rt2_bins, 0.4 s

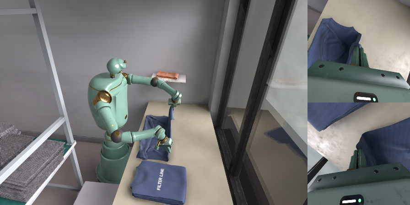R 594 -294 895, 37 13 -92, -92 20 -34, 3. L 559 204 1009, -18 52 -84, 96 28 -4, 2. Base. Camera 693 -1356 1877, -18 87 -47, 98 21 1

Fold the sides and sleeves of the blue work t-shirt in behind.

0 137 120 128 129 127 124 242 146 120 128 129 128 124 249 113 127 132
